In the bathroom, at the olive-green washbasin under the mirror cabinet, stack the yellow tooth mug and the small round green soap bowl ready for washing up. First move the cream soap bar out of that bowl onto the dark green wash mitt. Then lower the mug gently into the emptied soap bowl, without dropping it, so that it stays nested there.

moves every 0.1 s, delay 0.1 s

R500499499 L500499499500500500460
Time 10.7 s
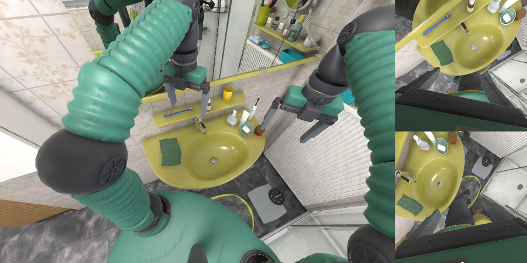C555 R568589306500600500590500457110e551545234 L491586332500600500590500457110e462542264

L502501500500499500460
L505504501500498499460
L512509504500496498460
L519516508501494496472
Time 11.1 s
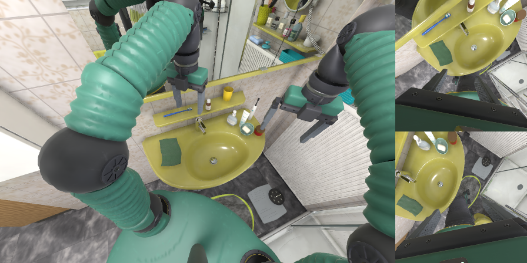C555 R568589307500600500590500457110e551545234 L492587333500600500591499458073e462543265

L526524512501492495500
L532530515501490494500
L537533517501489493500
L538534518501488492500
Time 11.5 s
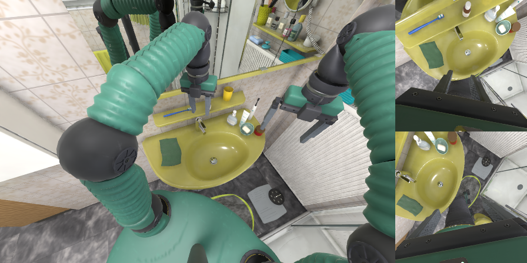C555 R568589307500600500590500457110e551545234 L503597338507600501595494469045e465543268

L538534518501488492500
L538533518502488492500
L538534518502487492500
L538534519502487492500
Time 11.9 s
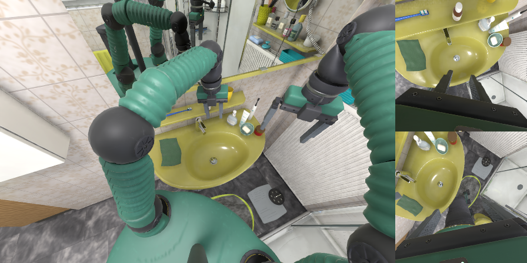C555 R568589307500600500590500457110e551545234 L521614347518598504598483488045e469545275

L538534519502488492500
L538534519502488492500
L538533519501488492500
L538533519501488492500
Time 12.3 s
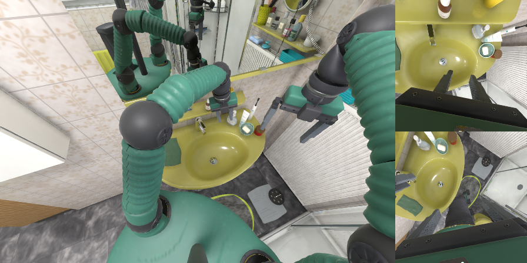C555 R568589306500600500590500457110e551545234 L535628354525596508597474504045e475550284

L538534519502487492500
L538534519502487492500
L537533519502488492500
L537534519502488492500
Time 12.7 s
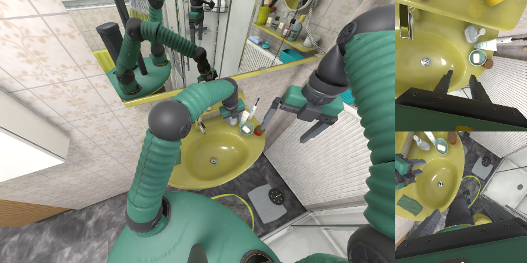C555 R568589306500600500590500457110e551545234 L553645364534593515590463523045e484557292

L536534519502488492500
L535535519502488492500
L533536519502488493500
L532537518502489493500
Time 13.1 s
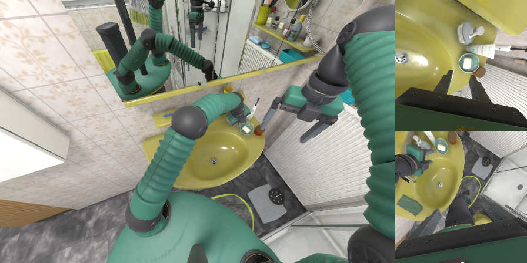C555 R568589306500600500590500457110e551545234 L568660372540589522581455538045e494568300

L527535516502491494500
L520531514502493495500
L513523509501495496500
L508514505501497497500
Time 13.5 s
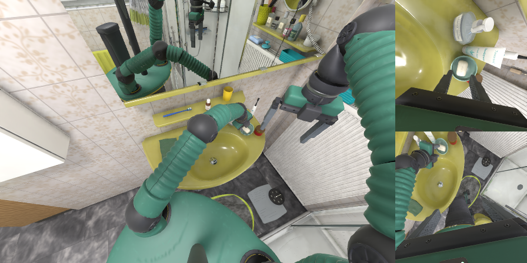C555 R568589306500600500590500457110e550545233 L579675378543586528572449546045e502581305

R498498498 L504506502
hold
L499499500
hold
hold
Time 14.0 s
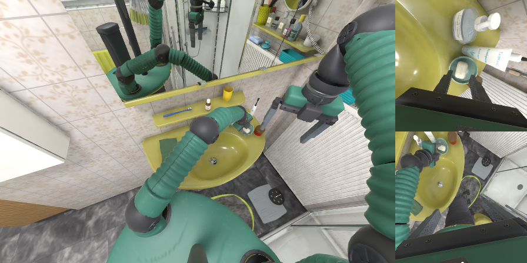C555 R568589306500600500590500457110e551545233 L580678380544585529571447547045e504585306

hold
L499498499
L498497498
L498496498
L499497499
hold
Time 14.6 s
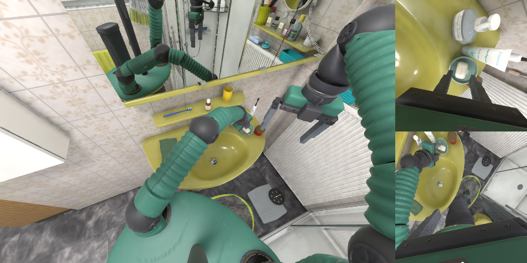C555 R568589306500600500590500457110e551545233 L580678380544585530570447547045e504584306

hold
L502503501
L505508503500499500500
L508515505
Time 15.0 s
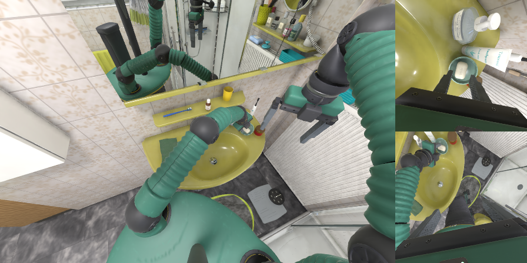C555 R568589306500600500590500457110e551545233 L581679380544585529570447547045e504585307

L511519508501499500500
L510518507
L508514505501500500500
L505509503
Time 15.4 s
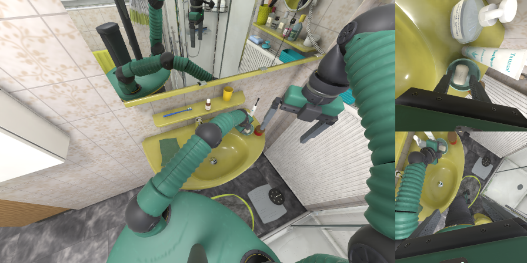C555 R568589306500600500590500457110e550545233 L585687383543585530570448548045e508595308

L503506502
hold
hold
L499500499
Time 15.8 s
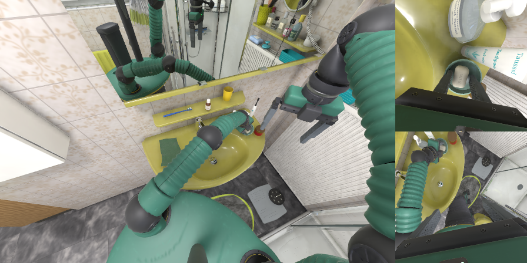C555 R568589306500600500590500457110e551545233 L587689384543585531570447548045e510600309

hold
L499500499500500500495
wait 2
L499498500500500499495
L499497499
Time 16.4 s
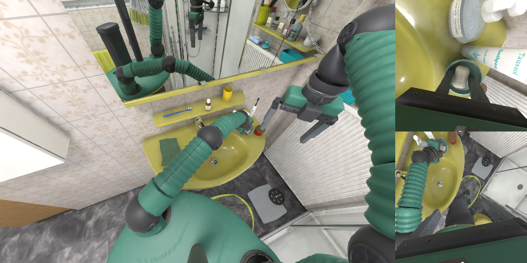C555 R568589306500600500590500457110e550545233 L587690384543585531570447548040e510600309

L499497499500500500495
hold
L499498499500500500495
hold
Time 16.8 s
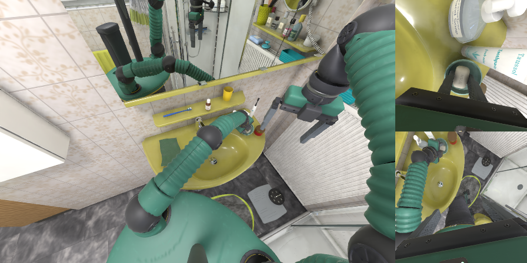C555 R568589306500600500590500457110e550545233 L587690384543585530570447548034e510600309

L497494498500500500504
L494488495
L489478492
L483471488
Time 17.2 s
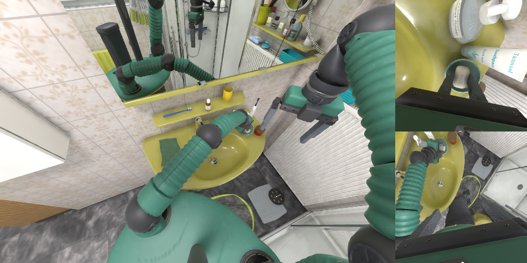C555 R568589306500600500590500457110e550545233 L585687383543585530570447548034e509597308

L473469481499500502500
L463473473498500503500
L457482468496500505500
L453491466495500506500
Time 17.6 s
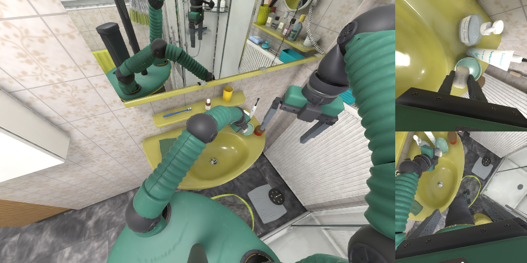C555 R568589306500600500590500457110e550545233 L573676375542586530571449548034e502579304

L452497465495500507500
R499499500500500500495 L452498465494500507500
R499501503502499500500 L451498465494500508500
R498503508504498499495 L450499466495501507500
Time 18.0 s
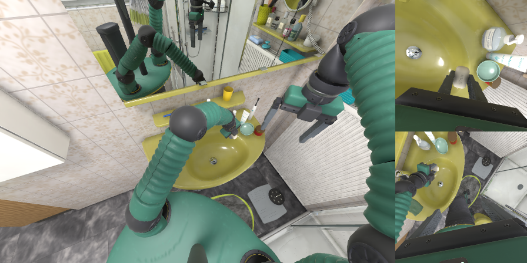C555 R568589307500600500590500457105e551545234 L553674360534591524575459552034e493565297

R497506517507497499500 L448499469495500507500
R496509526510495499495 L447499472495500507500
R495513536513493499500 L445500476494500507500
R494516542515491499495 L444500480495500507500
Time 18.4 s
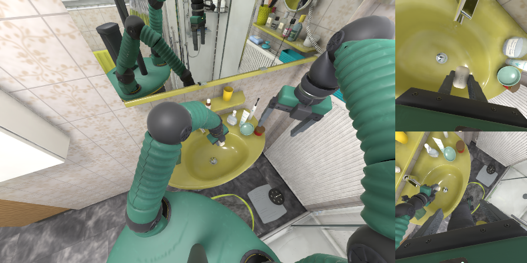C555 R567593316501599511593503463096e551545234 L532674348525595518579469553034e484555290

R493517545517491499500 L443500483495500507500
R493516546518491498495 L442501486495500507500
R493515546518491498500 L442501489495500506500
R492515545518491499495 L441501493496500506500
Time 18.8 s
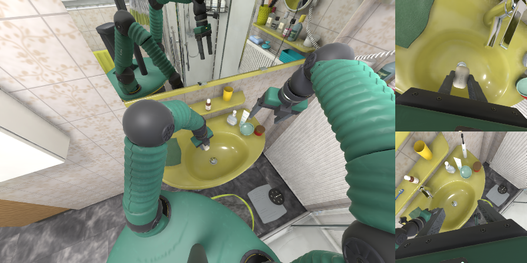C555 R564601335500594533597508477086e551545235 L508675342517598512581479555034e476551286

R493515545518491499500 L441501497496500506500
R494515545518491499495 L441502499496500506500
R494515546518491499500 L441502500496500506500
R493515545518491499497 L441502501496500506500
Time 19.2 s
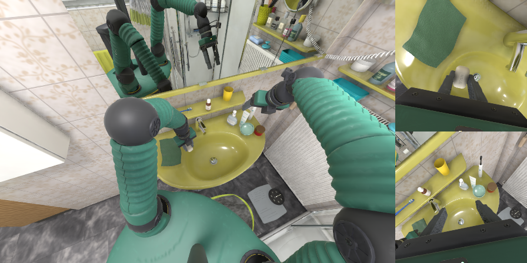C555 R562608354495584554599511492076e552547239 L484676341510599506582488556034e469549285

R493515545519491498500 L442503501496500505500
R492515545519491498500 L444506502497500505500
R492515545518491499500 L454518501497500505500
R492515545518491499500 L466530500498500504500
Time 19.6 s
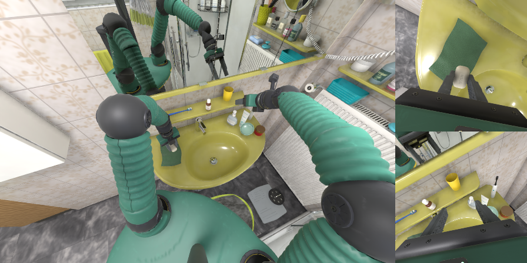C555 R558616374488568572599508509073e556551247 L460679342503600501583497556034e464550289

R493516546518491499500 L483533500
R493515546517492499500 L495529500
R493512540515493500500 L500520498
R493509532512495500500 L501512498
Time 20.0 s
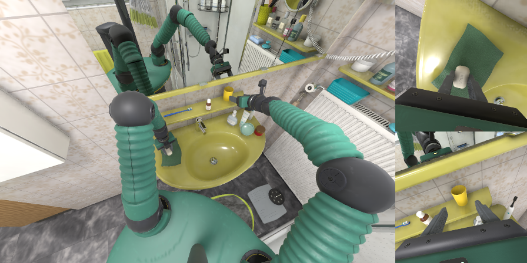C555 R554623393479551583597503522073e568562259 L453693342500600499583500556034e462557300

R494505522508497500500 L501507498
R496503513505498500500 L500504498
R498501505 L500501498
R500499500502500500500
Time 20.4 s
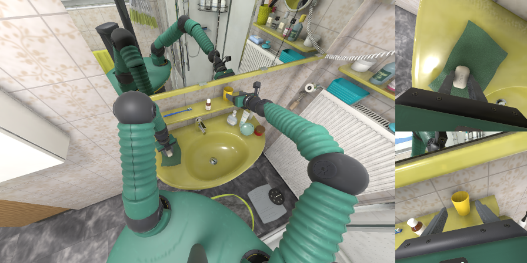C555 R552627402476543587596500527073e576573268 L453696342500600500583500556034e461559303

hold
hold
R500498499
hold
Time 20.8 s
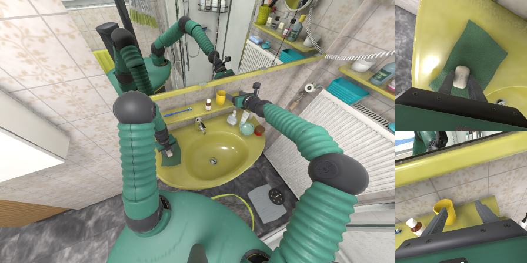C555 R552627403476542587596500527073e577574268 L453696342500600500583500556034e461559304

hold
R502496494 L500499499500500500520
R501494488
R495492482499499500500
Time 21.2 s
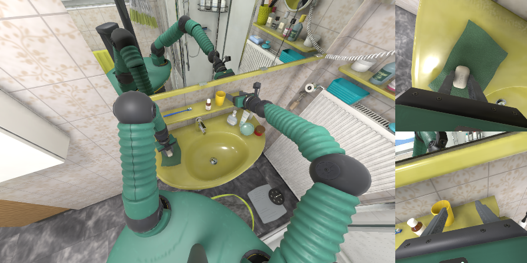C555 R552626401476542587596500527073e577574267 L453696342500600500583500556041e461559303

R485491480497499499500 L500497498
R475495484495500499500 L500494498
R468499491495500499500 L500490499
R472500496496500499500 L500483499
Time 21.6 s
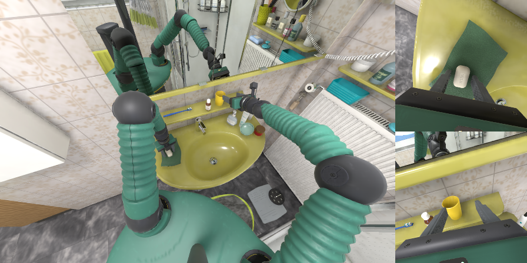C555 R546624396476546586596500527073e573567263 L453695342500600500583500556054e461559303

R483500497497500499500 L500476499
R493499497 L502468496
L504464493
L504467491
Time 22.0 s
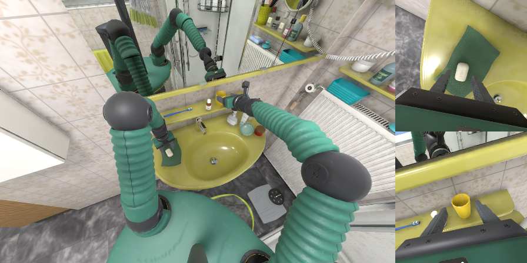C555 R538625395476550583596500527073e564564264 L454684341501600500583499556054e462554295

L503473491
L502481494
L501488497
L501493498
